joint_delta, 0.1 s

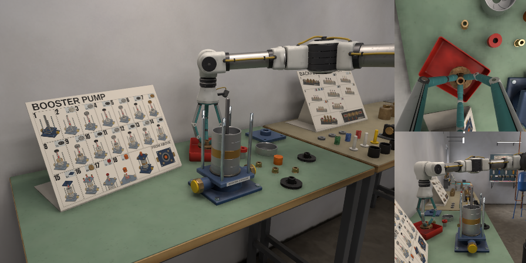R joints 90 -7 -93 45 89 -86 -93, 717 91 59, 0 0 -100, -82 57 0, 16, tips 0 -14 199, 13 7 199, -13 8 199. Torso joints 317. Camera -149 811 458, 75 -58 -31, -61 -79 1

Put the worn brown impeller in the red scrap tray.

R477489495478486518490485t500507498i489494496m510495496
